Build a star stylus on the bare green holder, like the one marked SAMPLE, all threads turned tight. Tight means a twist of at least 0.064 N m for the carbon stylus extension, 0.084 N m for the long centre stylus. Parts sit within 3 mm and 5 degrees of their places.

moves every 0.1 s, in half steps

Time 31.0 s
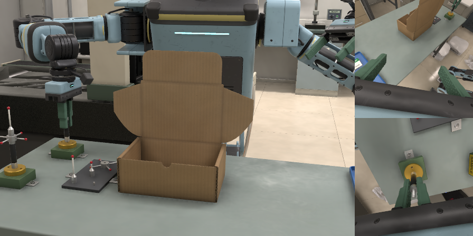C517 R424597544500600499461499408013e383538609 L595547540430563467465510593110e656575596

R501506498497614497500
R501506498497614497500e500500500
R498506499498614499500
R498506499498614499500
R500506500498614499500
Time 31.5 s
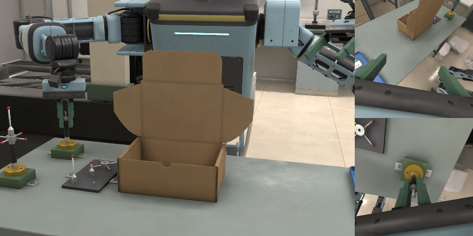C517 R424598544500600499400500490013e383539609 L595548540430563467465509593110e656575596

R500506500497612500500e500502500
R500506500498612499500
R500506500498614499500
R500506500498616499500e502498494
R500506500498618499500
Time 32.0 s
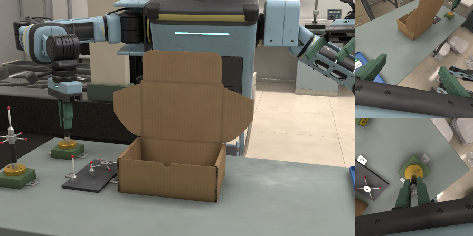C517 R424598544499600500443499582013e383539608 L595548540430563467465509593110e656575596

R500506500498620499500
R500506500498620499500
R500506500500618497500
R500506500498600499500e500498500
R500506500498556499500
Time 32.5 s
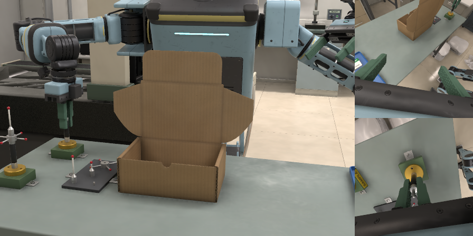C517 R424598544499600502544499590013e383539607 L595547540430563467465509593110e656575596

hold
hold
R500506500498500499510
R500506500498500499508
hold
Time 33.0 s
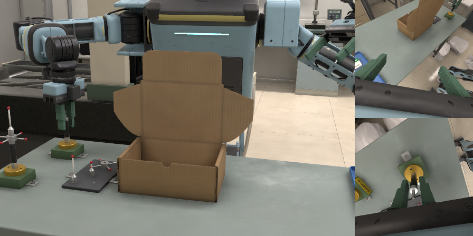C517 R424598544499600501551499586022e383539608 L595548540430563467465509593110e656575596

hold
R500500500500498500500
R500498500500464500500
R500498500501420498500
R500498500501396498500
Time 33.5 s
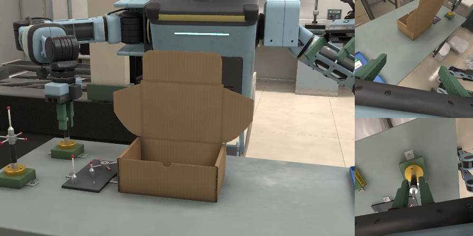C517 R424598544500600501523499597021e383539608 L595548540430563467465509593110e656575596

R500498500501390498500
R500498500500390500500e499494502
R500500500500390500500
R500500500500390500500
R500500500500390500500
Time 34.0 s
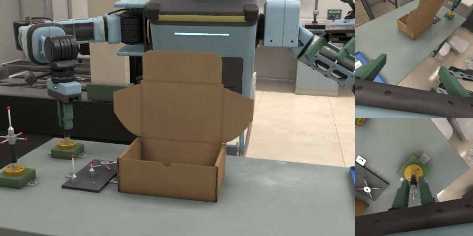C517 R424598544501600501428499570021e383539608 L595548540430563467465509593110e657575596

R500500500500390500500e500496500
R500500500500390500500
R501500498500392500500
R500500500500390500500
R500500500500390500500e500496500
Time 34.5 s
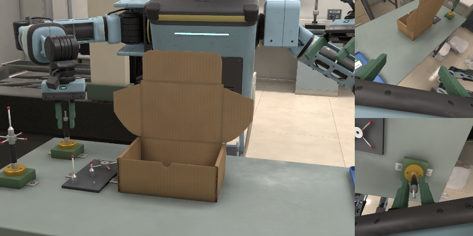C517 R424598544501600501403501474021e383539608 L595548540430563467465509593110e656575596

R500500500500390500500
R500500500500390500500
R500502500500392500500
R500500500500390500500e500496500
R500500500500390500500
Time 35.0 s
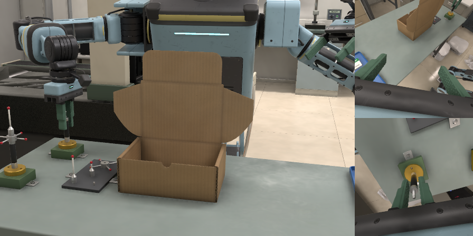C517 R424598544501600501473501404021e383539608 L595548540430563467465509593110e656575596

R500500500500390500500
R500500500500392500500
R500500500500390500500e499494502
R500500500500390500500
R500500500500390500500
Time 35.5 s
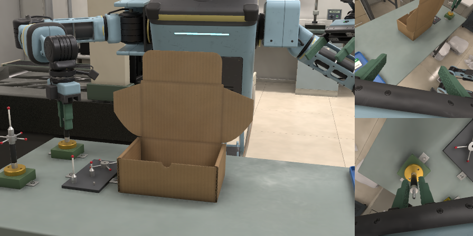C517 R424598544501600501569500428021e383538608 L595548540430563467465509593110e656575596

R500500500502392501500
R500500500499390502500
R500500500500394500500e500496500
R499500502500428500500
R500500500500470500500
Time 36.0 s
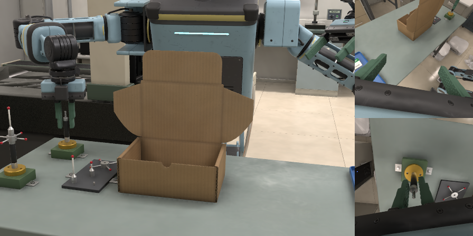C517 R424598544501600501599499511021e383538608 L595547540430563467465509593110e656575596

hold
hold
R500500500500502500479
hold
hold
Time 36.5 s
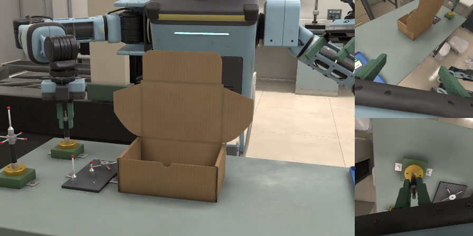C517 R424598544501600501599499514013e383538608 L595548540430563467465509593110e656575596

hold
R500500500500502500500
R500500500500540500500
R500500500500588500500
R501500498498610499500
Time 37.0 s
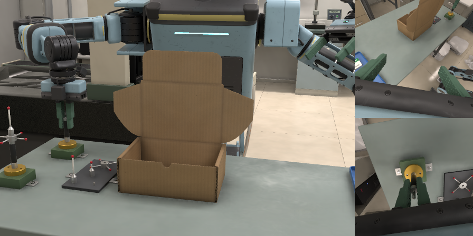C517 R424598544501600501596499471013e383539608 L595548540430563467465509593110e656575596

R501502498498612499500e499496502
R501502498498612499500
R501502498498612499500
R501502498497612497500
R500502497497612497500
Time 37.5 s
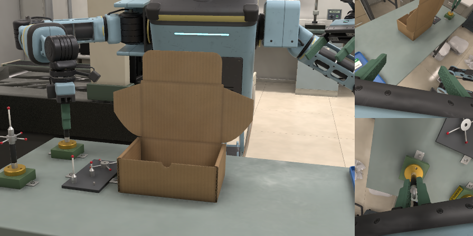C517 R424598544501600500522500402013e383539608 L595547540430563467465509593110e657575596

R500502497497612497500e499498504
R500502497497612497500
R500502497496614499500
R500502497497614500500
R500502497498612499500e499500502
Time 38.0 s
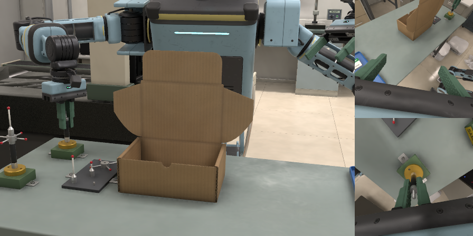C517 R424598544500600500426500433013e383539608 L595548540430563467465509593110e656575596

R500502497497612497500
R500502497496614499500
R498502499497612500500e499500502
R498502499497612500500
R498502499498616499500
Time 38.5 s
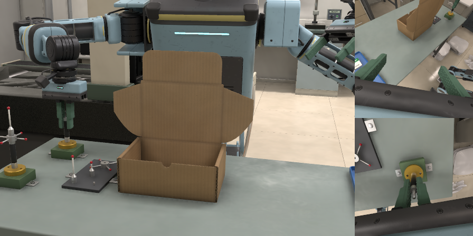C517 R424598544499600500405499533013e383539608 L595548540430563467465509593110e656575596

R498502499498616499500e500500500
R498502499498618499500
R500502500497618500500
R500502500498618499500e501498496
R500502500498618499500
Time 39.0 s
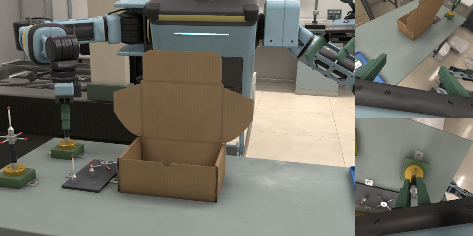C517 R424598544499600501487499599013e383539608 L595548540430563467465509593110e656575596

R500502500498618499500
R500502500498606499500
R500502500498564499500
hold
hold
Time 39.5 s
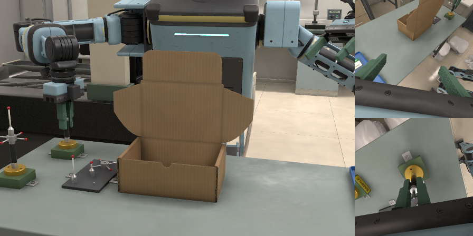C517 R424598544499600501547499588013e383540608 L595548540430563467465509593110e657575596

R501502498500500500510
R501502498500500500508
R500502500
R499500502498472499500
R500498500498428499500e499494504
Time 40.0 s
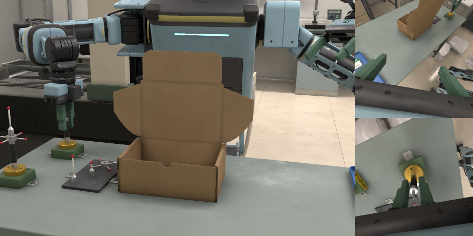C517 R424598544500600501533499594021e383540608 L595548540430563467465509593110e657575596

R501496498501398498500
R501496498501390498500
R500500500500392500500
R500500500500392500500e499496502
R500500500500392500500
